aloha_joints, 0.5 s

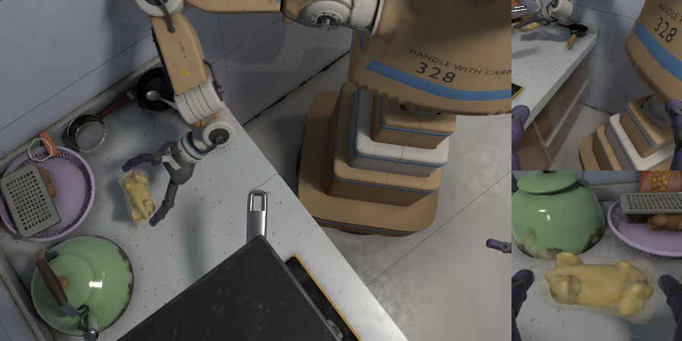R joints 3 91 -30 123 -33 -71 -122, 371 -613 94, 56 -66 -50, -78 -62 -7, 121, tips 0 -69 147, 0 69 147. L joints 89 37 -66 92 -72 52 146, 338 81 288, -41 -79 -45, -91 39 15, 126, tips 0 75 146, 0 -74 147. Torso joints 458. Camera 543 -323 1091, -25 -5 -97, -15 99 -2
[1.562, 0.652, -1.146, 1.599, -1.265, 0.908, 2.546, 1.00, 0.000, 0.075, 0.146, 0.000, -0.074, 0.147, 0.053, 1.586, -0.526, 2.147, -0.571, -1.246, -2.121, 0.96, 0.000, -0.069, 0.147, 0.000, 0.069, 0.147, 0.458]

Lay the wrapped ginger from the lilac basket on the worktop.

[1.561, 0.652, -1.145, 1.600, -1.264, 0.907, 2.547, 1.00, 0.000, 0.075, 0.146, 0.000, -0.074, 0.147, 0.399, 1.231, -0.799, 2.157, -0.922, -1.594, -1.971, 0.85, 0.000, -0.055, 0.150, 0.000, 0.047, 0.151, 0.458]
